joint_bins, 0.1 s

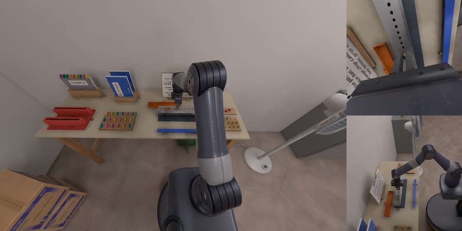R joints -13 50 69 0 62 -76, 587 121 109, 0 0 -100, -100 1 0, 10. Torso joints 505. Base. Head 0 52. Camera 17 154 723, 62 0 -79, 0 -100 0

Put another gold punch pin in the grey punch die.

128 129 128 128 127 128 0 128 128 128 128 128 128
